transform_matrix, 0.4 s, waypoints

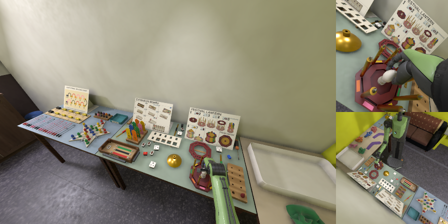R 544 -196 873, 0 0 -100, 99 -12 0, 4, tips -2 33 124, 31 61 125, 7 45 69, -10 42 62. Base. Camera 138 9 1609, 81 8 -58, 10 -99 0
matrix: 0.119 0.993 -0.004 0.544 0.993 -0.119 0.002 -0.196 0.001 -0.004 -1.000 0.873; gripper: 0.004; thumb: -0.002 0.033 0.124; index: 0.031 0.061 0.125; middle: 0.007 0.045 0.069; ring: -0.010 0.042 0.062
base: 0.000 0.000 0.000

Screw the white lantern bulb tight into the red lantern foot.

matrix: 0.119 0.993 -0.004 0.543 0.993 -0.119 0.001 -0.196 0.001 -0.004 -1.000 0.873; gripper: 0.000; thumb: 0.015 0.044 0.121; index: 0.022 0.047 0.120
